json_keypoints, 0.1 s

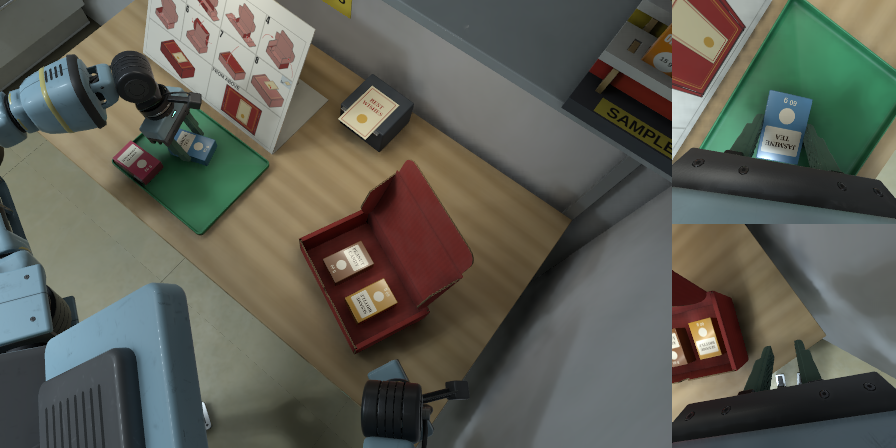R 593 -52 131, 27 4 -96, 11 -99 -1, 30. L 368 584 30, 23 -19 -95, -63 -78 1, 54. Base. Camera 450 -45 1003, 15 34 -93, 94 -34 3
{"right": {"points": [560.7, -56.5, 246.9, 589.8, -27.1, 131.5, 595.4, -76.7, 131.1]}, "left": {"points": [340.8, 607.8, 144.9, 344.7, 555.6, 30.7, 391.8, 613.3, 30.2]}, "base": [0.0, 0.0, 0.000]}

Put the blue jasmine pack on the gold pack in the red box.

{"right": {"points": [560.6, -56.5, 246.9, 589.7, -27.1, 131.6, 595.3, -76.7, 131.2]}, "left": {"points": [343.6, 604.9, 165.9, 350.8, 556.6, 51.7, 391.5, 606.6, 51.3]}, "base": [0.0, -0.2, 0.000]}
